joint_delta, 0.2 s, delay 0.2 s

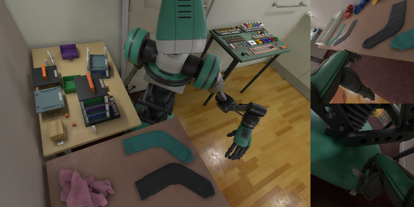R joints -25 1 21 54 90 -50 -155, 5 -230 298, 2 1 -100, 53 85 2, 3, tips 18 33 106, 19 58 108, 6 44 66, -10 41 60, -21 40 54. L joints 2 41 53 135 63 -103 2, 379 430 895, 1 0 -100, -100 0 -1, 96, tips 15 12 123, 21 -106 124, 4 -106 126, -13 -107 122, -28 -104 102. Torso joints 141. Base. Camera 825 50 1599, -60 -5 -80, -32 93 18

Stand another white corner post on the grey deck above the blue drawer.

R501486526501466491507497t500502499i501497498m500500500r500500500l500500500 L494497494499494506499500t500500500m500500500 T504 B500500500
